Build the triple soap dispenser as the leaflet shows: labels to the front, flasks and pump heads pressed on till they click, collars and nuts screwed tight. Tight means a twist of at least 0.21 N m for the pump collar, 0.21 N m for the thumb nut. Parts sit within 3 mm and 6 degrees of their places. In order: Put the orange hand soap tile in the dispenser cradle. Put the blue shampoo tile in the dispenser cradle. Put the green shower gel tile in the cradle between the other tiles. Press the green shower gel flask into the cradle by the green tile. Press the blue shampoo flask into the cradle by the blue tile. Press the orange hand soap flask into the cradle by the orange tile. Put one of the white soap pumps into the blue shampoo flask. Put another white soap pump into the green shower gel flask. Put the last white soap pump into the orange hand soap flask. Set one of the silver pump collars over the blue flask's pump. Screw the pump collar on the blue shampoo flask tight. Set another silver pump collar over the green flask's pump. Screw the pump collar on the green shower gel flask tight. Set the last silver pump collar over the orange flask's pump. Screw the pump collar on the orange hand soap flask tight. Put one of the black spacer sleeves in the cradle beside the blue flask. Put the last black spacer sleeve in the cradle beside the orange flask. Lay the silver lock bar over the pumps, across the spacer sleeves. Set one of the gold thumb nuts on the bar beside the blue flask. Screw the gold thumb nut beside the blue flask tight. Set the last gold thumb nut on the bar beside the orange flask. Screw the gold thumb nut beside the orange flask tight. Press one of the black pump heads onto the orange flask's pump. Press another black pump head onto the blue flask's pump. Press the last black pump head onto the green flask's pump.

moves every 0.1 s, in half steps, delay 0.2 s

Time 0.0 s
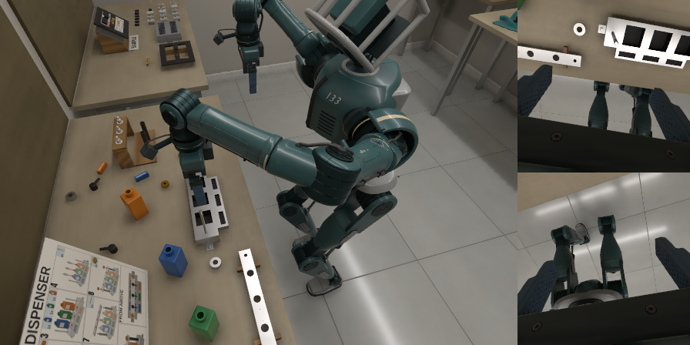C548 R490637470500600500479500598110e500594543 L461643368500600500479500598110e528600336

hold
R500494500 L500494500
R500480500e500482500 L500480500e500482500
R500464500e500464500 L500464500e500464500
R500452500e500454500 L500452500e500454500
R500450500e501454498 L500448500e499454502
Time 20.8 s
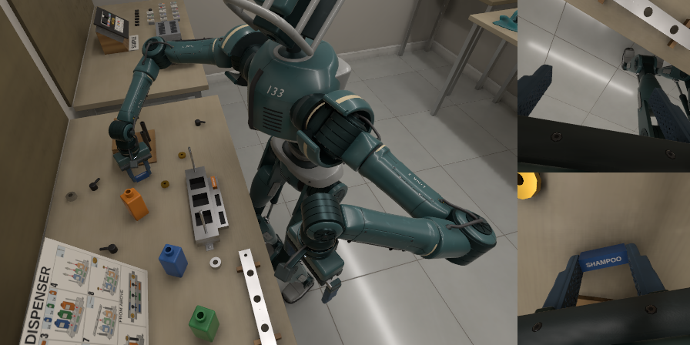C548 R387714439500600500422500438049e411627501 L523659318500600500448500586110e593631324

R532454479500464500500e497472501
R553460468500446500500
R556470465500426500500
R549480470500412500500
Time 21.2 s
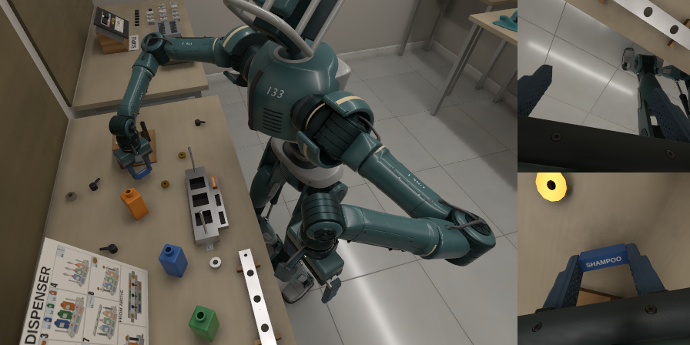C548 R394706434500600500440500420049e411622501 L523659318500600500448500586110e593632324

R548488472502404501500
R550488468500404500500
R555488464500404500500e494488474
R560488463500404500500e493486464
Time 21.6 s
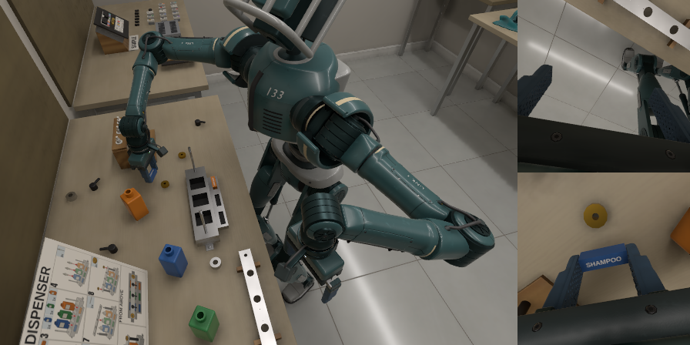C548 R405702428500600500504500400049e410621498 L523659318500600500448500586110e593632323

R564488460500406500500e493488459
R566490459500406500500
R569488459500404500500
R569488459500404500500
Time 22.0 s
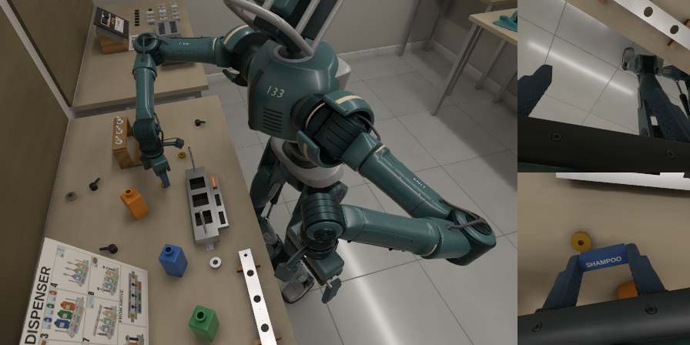C548 R418700419500600500568500427049e409619489 L523659318500600500448500586110e593631324

R567488458500404500500
R570490457500404500500e501486436
R570490457500404500500
R567490458500404500500
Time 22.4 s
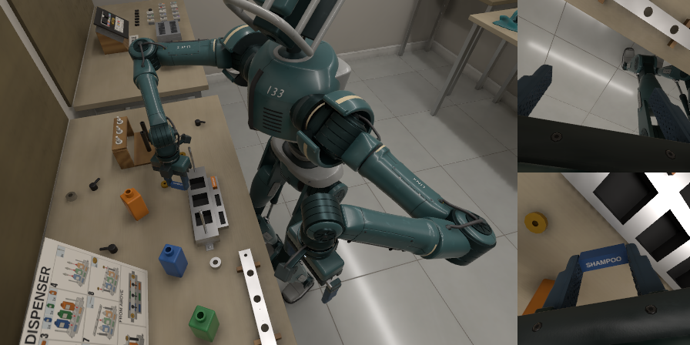C548 R433697410500600500600500490049e409617476 L523659318500600500448500586110e593631324

R564492460500406500500
R562494464500406500500
R558498466500404500500
R550500468500404500500
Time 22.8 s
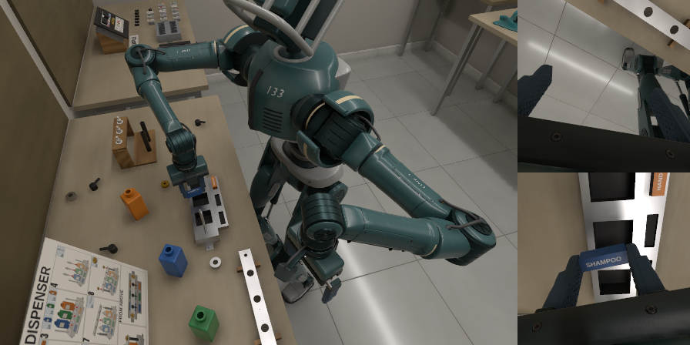C548 R447695402500600500581500558049e411616462 L523659318500600500448500586110e593631324

R545504473500404500500e517494450
R544510474500404500500e518496453
R550526468500412500500
R554544466500420500500
